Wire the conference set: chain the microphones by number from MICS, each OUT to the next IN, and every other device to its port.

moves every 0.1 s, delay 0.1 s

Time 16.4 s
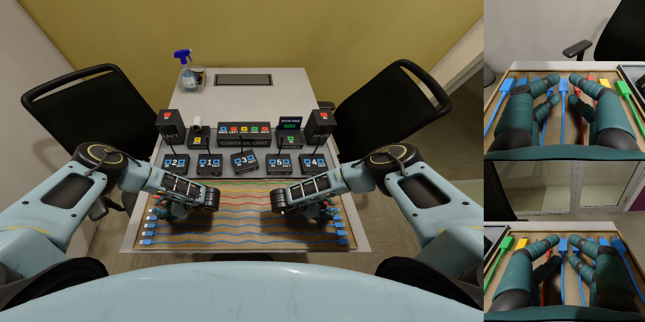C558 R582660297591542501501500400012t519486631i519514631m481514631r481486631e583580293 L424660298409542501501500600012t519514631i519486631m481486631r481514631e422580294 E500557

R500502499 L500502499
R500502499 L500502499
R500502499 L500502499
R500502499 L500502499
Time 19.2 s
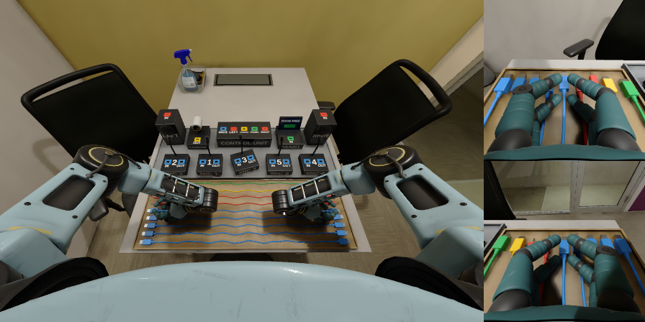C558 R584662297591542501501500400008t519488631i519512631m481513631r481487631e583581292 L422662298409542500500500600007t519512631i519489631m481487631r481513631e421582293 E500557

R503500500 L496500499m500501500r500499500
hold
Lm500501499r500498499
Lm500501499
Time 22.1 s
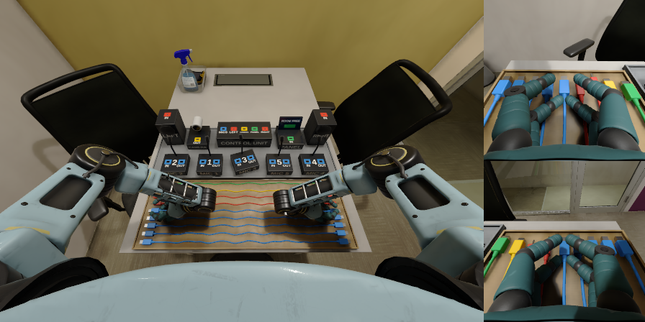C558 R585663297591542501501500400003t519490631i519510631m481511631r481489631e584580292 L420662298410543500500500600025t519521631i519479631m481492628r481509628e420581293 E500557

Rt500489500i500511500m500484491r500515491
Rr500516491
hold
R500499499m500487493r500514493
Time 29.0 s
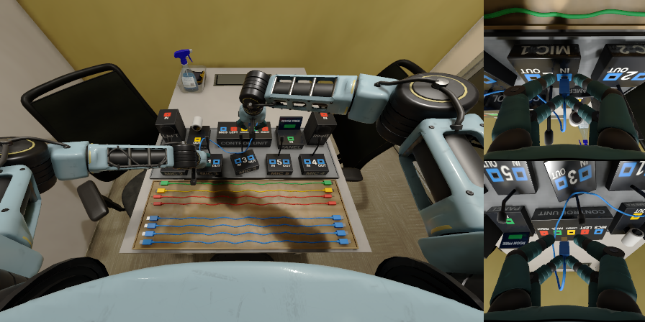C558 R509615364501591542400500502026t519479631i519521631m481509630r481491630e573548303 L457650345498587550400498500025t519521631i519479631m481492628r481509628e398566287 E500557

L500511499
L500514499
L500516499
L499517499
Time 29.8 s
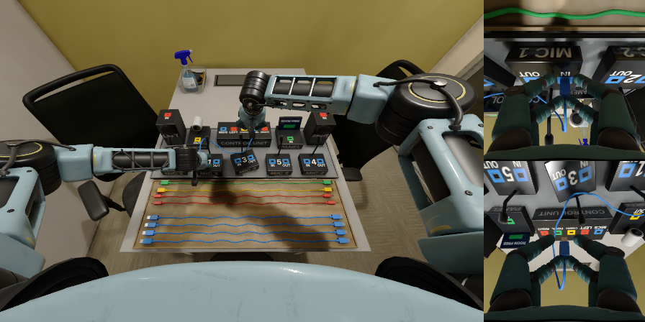C557 R509615365501590543400500502026t519479631i519521631m481509630r481491630e572549304 L457653347498585552400498500025t519521631i519479631m481492626r481510626e399568288 E500557

L499501498e501497502
L499498498e500494502
L499497498
hold
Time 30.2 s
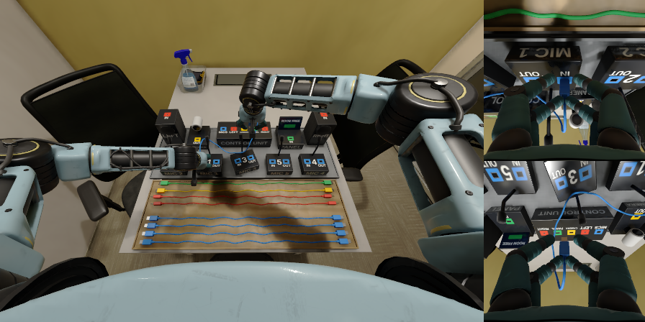C558 R509615364501591542400500502026t519479631i519521631m481509630r481491630e573549303 L457652345498587550400498500025t519521631i519479631m481492627r481509627e399567287 E500557

hold
Lm500517491r500484491
hold
Lm500517490r500484490
R498499499 L501496499t500499500i500501500m500486504r500513504
R493499501 L501489499m500484505r500515505
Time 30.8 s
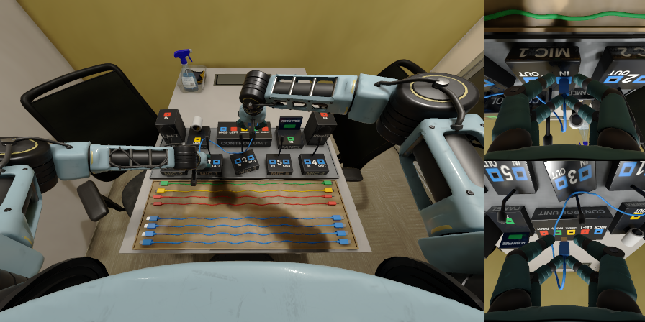C558 R509615364501591542400500502026t519479631i519521631m481509630r481491630e573548303 L457652345498587549400497500025t519521631i519479631m481492627r481509627e399567287 E500557

R485500503 L500478499499501500500m500482505r500517505
R475500505 L499466499496504500500m500494502r500506502
R468501507 L497455499492508500500m500501500r500499500
R464501508 L496445500488513501500m500504499
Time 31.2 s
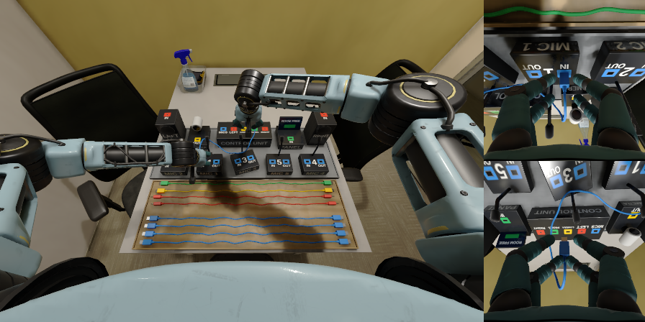C558 R504615365501591542400500502026t519479631i519521631m481509630r481491630e569549304 L457646345498588548400497501023t519520631i519480631m481476632r481523632e397564286 E500557

R467502507 L492441497485517502500
R473502505500499501500 L486443493482521503500
R483501503 L478451487480523504500
R491500501e489503499 L468463481479524505500e486478485
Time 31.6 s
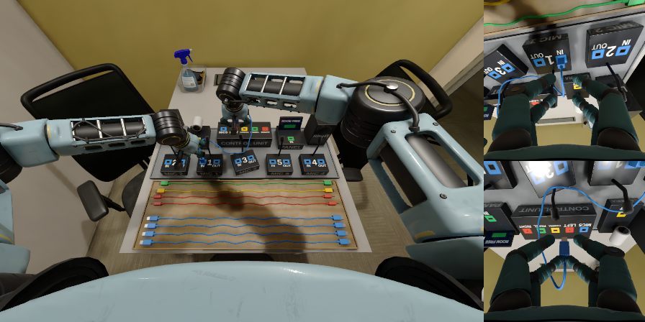C558 R494615368501591542400500502026t519479631i519521631m481509630r481491630e557551304 L455629344503594534402497518023t519520631i519480631m481480631r481521632e393554284 E500557

L459475475479525506500
L452485470479525508500
L447491467479525510500
L445494466479524511500
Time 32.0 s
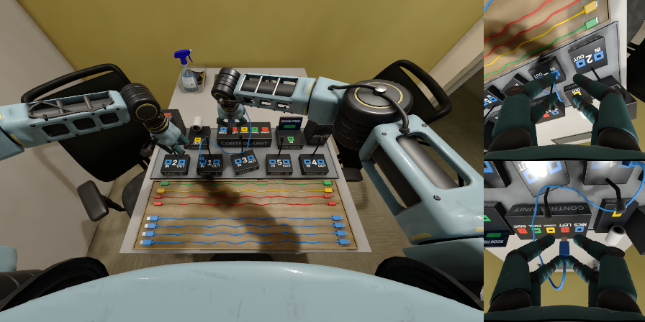C558 R491616369500591542400499501026t519479631i519521631m481509630r481491630e554552304 L442620336503599511411498545023t519520631i519480631m481480631r481520631e387548278 E500557

L447496467481523512500
L451497469483522513500
L459497474486519512500
L469497480489514510500
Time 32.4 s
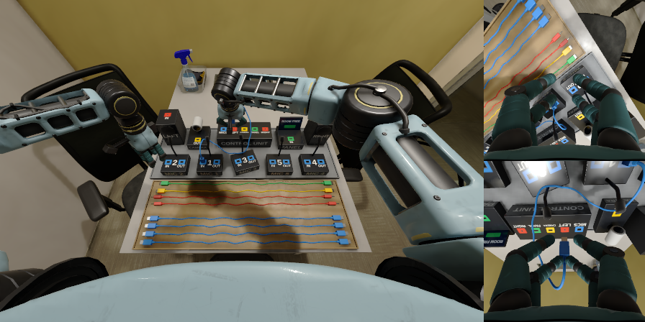C558 R491616369500591542400499501026t519479631i519521631m481509630r481491630e555552304 L425618326491599491426499567023t519520631i519480631m481480631r481520631e383548272 E500557

L480498486493509507500
hold
hold
hold
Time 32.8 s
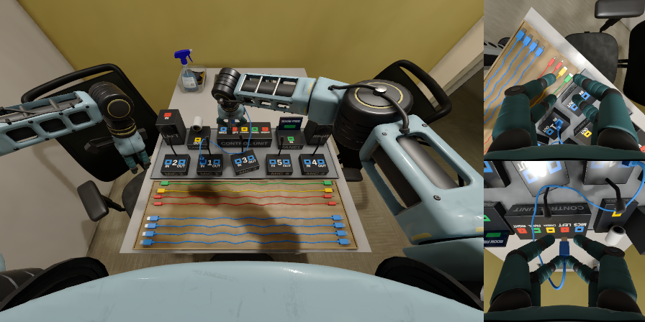C558 R491616369500591542400499501026t519479631i519521631m481509630r481491630e555552304 L416618321481597484435500576023t519520631i519480631m481480631r481520631e382548269 E500557

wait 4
R502499499
hold
hold
hold
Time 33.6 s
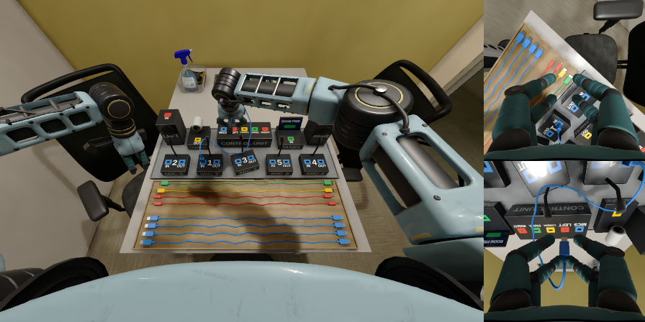C558 R491616369500591542400499501026t519479631i519521631m481509630r481491630e555552304 L416618320480597484435500576023t519520631i519480631m481480631r481520631e382548269 E500557

B501501500
B508506500
B519515500
B529523499
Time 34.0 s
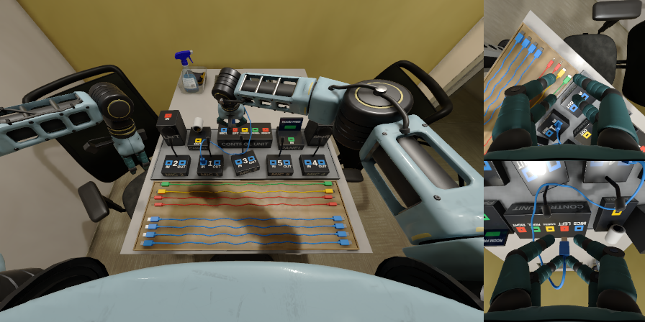C557 R491615370500591542400499501026t519479631i519521631m481509630r481491630e554552305 L415617321480597484435499576023t519520631i519480631m481480631r481520631e381548270 E500557

R497503504 B533527499
B531524500
B521516500
hold
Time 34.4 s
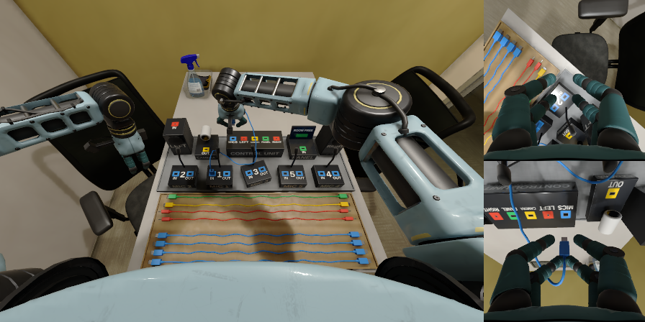C558 R492617368500591541400500501026t519479631i519521631m481509630r481491630e557552301 L416619320481597483435501576023t519520631i519480631m481480631r481520631e385547266 E500557

hold
hold
hold
hold
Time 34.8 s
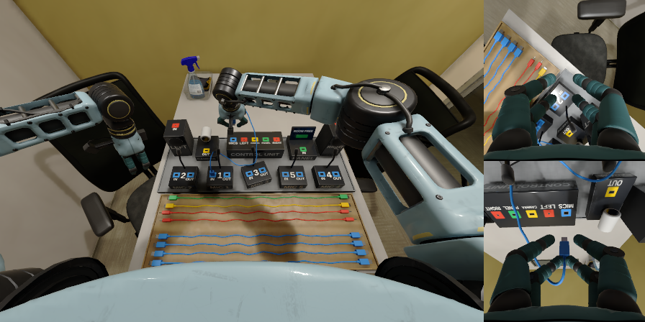C557 R491615369500591542400499501026t519479631i519521631m481509630r481491630e554552306 L415617321480597484435499576023t519520631i519480631m481480631r481520631e380548271 E500557

hold
hold
hold
hold
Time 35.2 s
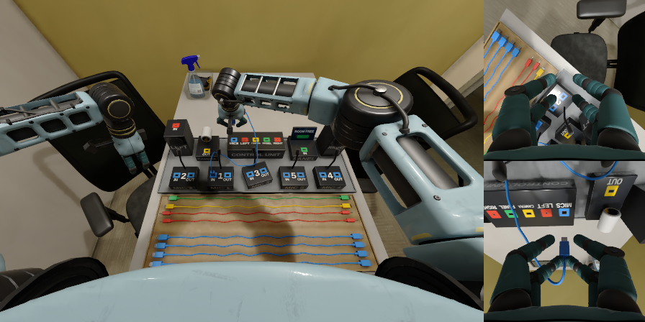C558 R492616369500591542400499501026t519479631i519521631m481509630r481491630e555552303 L416618320480597483435500576023t519520631i519480631m481480631r481520631e382548269 E500557

hold
hold
R500506500
R501513499
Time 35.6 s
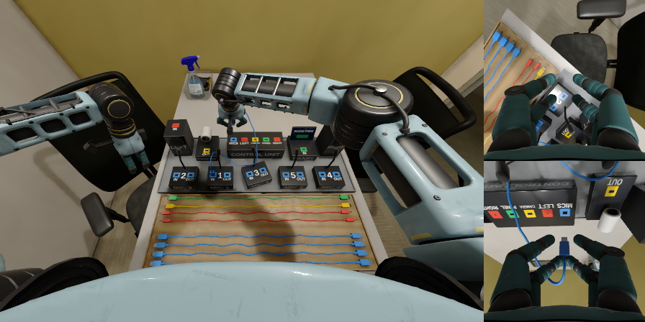C558 R491616369500591542400499501026t519479631i519521631m481509630r481491630e555552304 L415618321480597484435500576023t519520631i519480631m481480631r481520631e382548269 E500557

R501523498
R501531496
R500536496
R500535497
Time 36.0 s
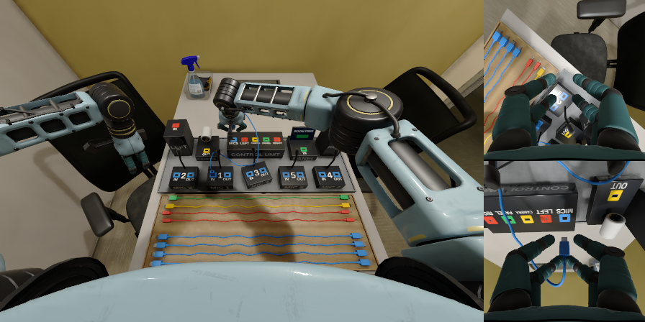C558 R491624369500591542400499501026t519479631i519521631m481509630r481491630e554555304 L416618321480597484435500576023t519520631i519480631m481480631r481520631e382548269 E500557

R501527499
R501518499
R501510500
R501505500
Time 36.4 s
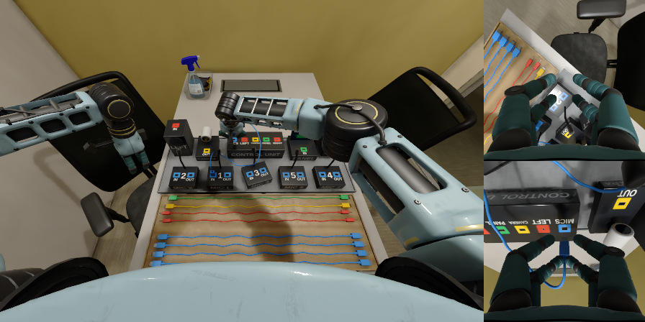C558 R491633368500591542400499501026t519479631i519521631m481509630r481491630e552560303 L416618320480597484435500576023t519520631i519480631m481480631r481520631e382548269 E500557

hold
R501500500
hold
hold
hold
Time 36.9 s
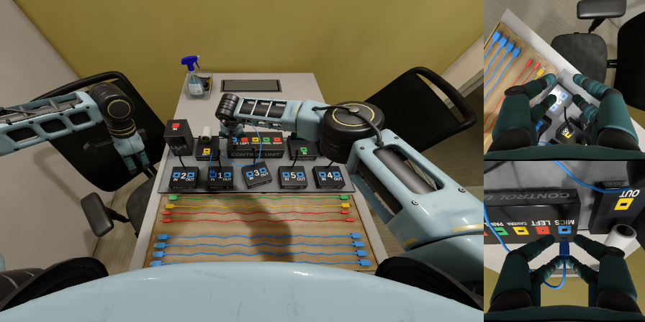C558 R491634369500591542400499501026t519479631i519521631m481509630r481491630e551561303 L416618320480597484435500576023t519520631i519480631m481480631r481520631e382548269 E500557

R501505497504499500500
R501510495506498500500
R501513494
R502513496503498500500
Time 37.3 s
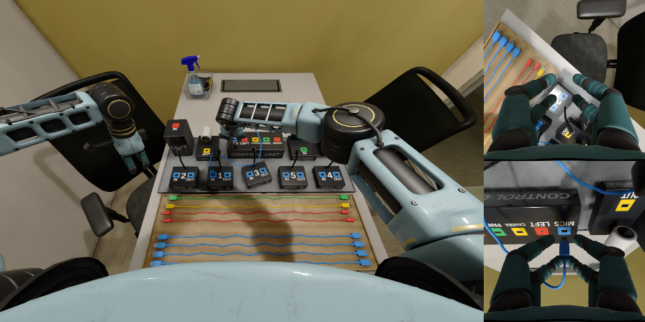C558 R491636369500589545400499500026t519479631i519521631m481509630r481491630e552562303 L416618320480597484435500576023t519520631i519480631m481480631r481520631e382548269 E500557

R501510498
R501508501
R501506502
R501505503
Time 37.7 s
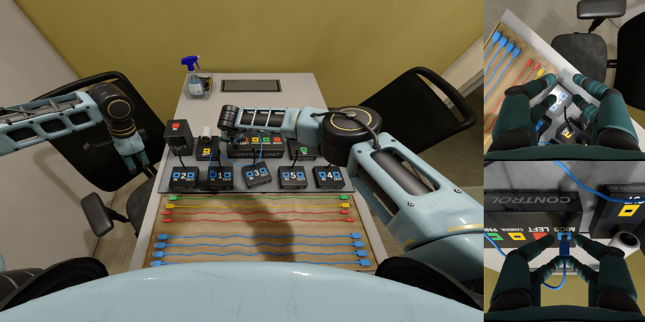C558 R491639368499588547400500499026t519479631i519521631m481509630r481491630e552564302 L416618321480597484435500576023t519520631i519480631m481480631r481520631e382548269 E500557

R501505504
R501505504
R501504501
R501504499
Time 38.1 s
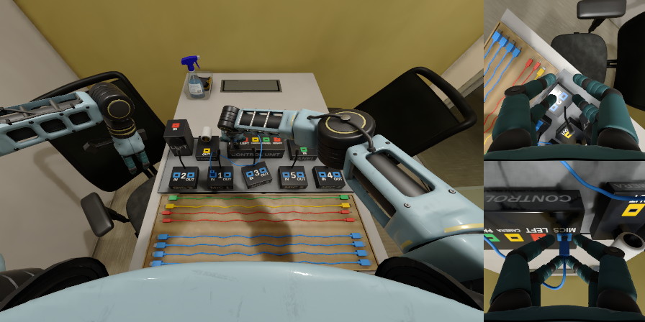C558 R491641370499588547400499499026t519479631i519521631m481509630r481491630e550565302 L416618320480597484435500576023t519520631i519480631m481480631r481520631e382548269 E500557

hold
R501503498
hold
hold
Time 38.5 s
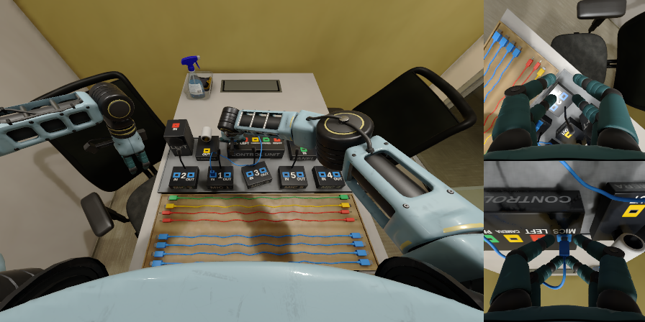C558 R491642370499588547400500499026t519479631i519521631m481509630r481491629e550566302 L416618321480597484435500576023t519520631i519480631m481480631r481520631e382548270 E500557

hold
R502505499
R502509499
R502513499
R502514499
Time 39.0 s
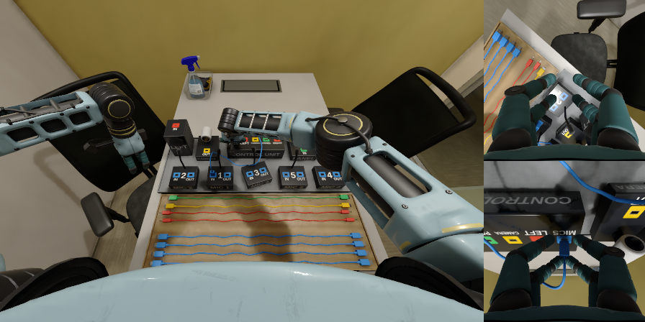C558 R491643370499588547400499499026t519479631i519521631m481509629r481491629e549566302 L416618321480597484435500576023t519520631i519480631m481480631r481520631e382548270 E500557

R502516499
R502518499
R502515499
R502514499
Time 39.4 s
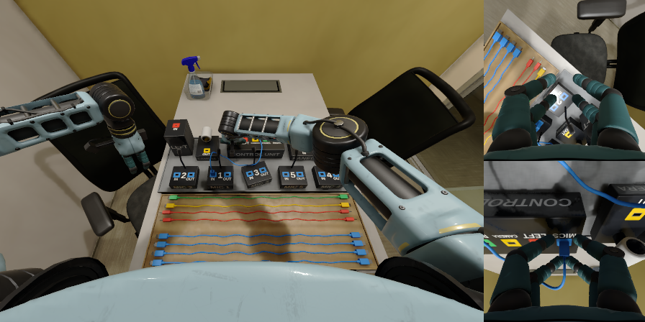C557 R491645371499587549400499499026t519479631i519521631m481509629r481491628e548568302 L416618321480597484435500576023t519520631i519480631m481480631r481520631e382548271 E500557

R502510499
R502506499
R502501499
R502497499
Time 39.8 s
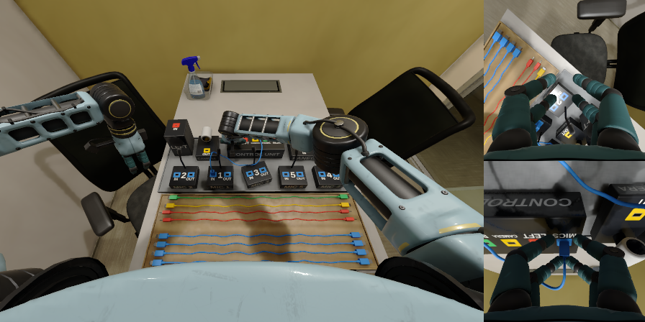C557 R491645371499587549400499499026t519479631i519521631m481509628r481491628e548568302 L416618321480597484435500576023t519520631i519480631m481480631r481520631e382548271 E500557

hold
hold
hold
R501498499
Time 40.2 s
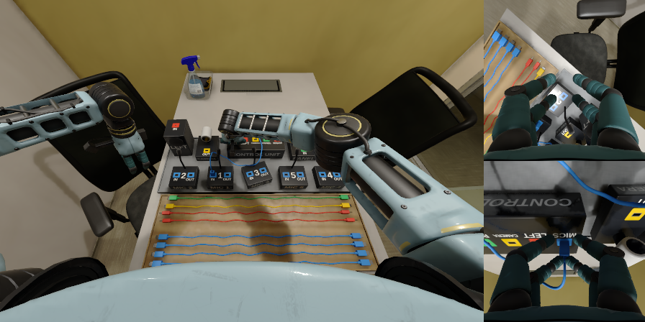C558 R491644370499588547400500499026t519479631i519521631m481509629r481491629e549567301 L416618321480597484435500576023t519520631i519480631m481480631r481520631e382548269 E500557

hold
hold
R501492499t500502500i500499500m500513502r500487502 L502499497500501501500
R501484498m500515502r500485502 L504499496499502502500
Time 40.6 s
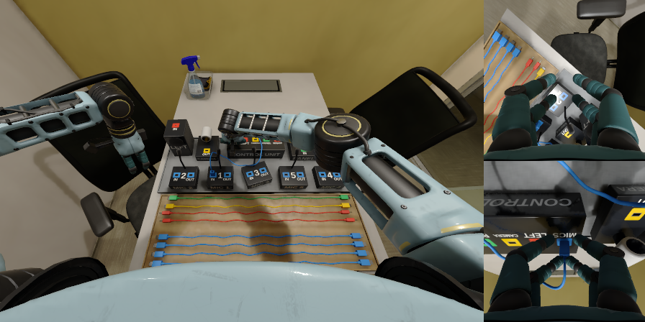C558 R491644370499588547400500499026t519479631i519521631m481509629r481491629e549567301 L416617320480597484435500576023t519520631i519480631m481480631r481520631e382548269 E500557

R502471498498498500500t500501500m500516502r500484502 L506499494498503503500
R504461497495495500500m500505501r500494501 L508500492497504504500
R509452495491492499500m500499500r500501500 L511500490496505505500
R516448491488488499500 L513501488495506507500
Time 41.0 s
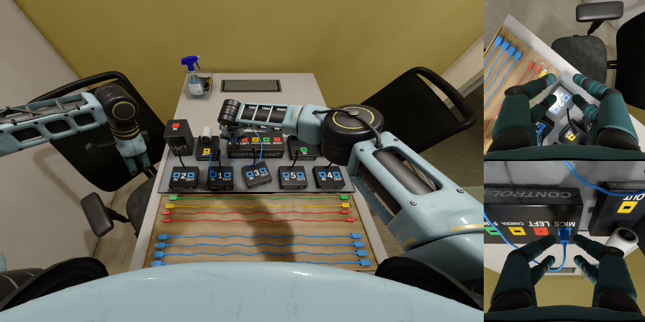C558 R492635370498590544400500496023t519480631i519520631m481523631r481477631e552563303 L417618319476596482438499579023t519520631i519480631m481480631r481520631e382548271 E500557

R527452485484485498500e531472504 L515502486494508509500
R536460478482483497500 L516504484494509510500
R546472472481482496500m500499500 L518506482493511511500
R553482467480481495500 L519509481493511512500
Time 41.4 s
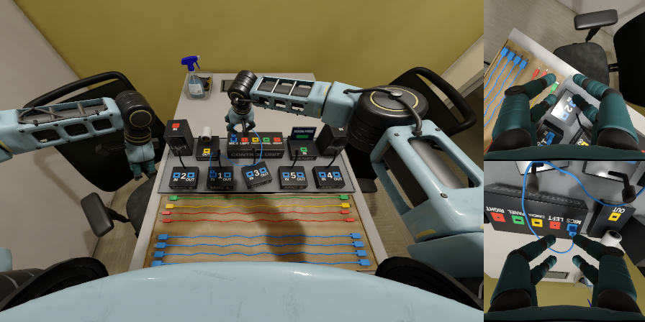C558 R500620364494596528402500480023t519480631i519520631m481521631r481480631e562554304 L421619314465591479445499584023t519520631i519480631m481480631r481520631e386548275 E500557

R558490464480480494500 L519512482493512513500
R560494462480480492500 L519514483493512514500
R560496462480480491500 L517517484493512514500
R560496462481481490500 L516519485493512514500
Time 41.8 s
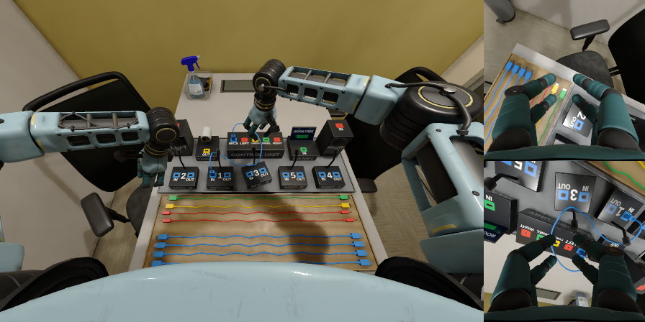C558 R518617353498600506409500459023t519480631i519520631m481520631r481480631e577551302 L427623309449583478458499591023t519520631i519480631m481480631r481520631e392549283 E500557

R560497462481481489500 L514522487494512514500
R560498461482480488500 L513524488495512514500
R560499461482480487500 L512526490496512514500
R560499461483480485500 L511527492496512514500
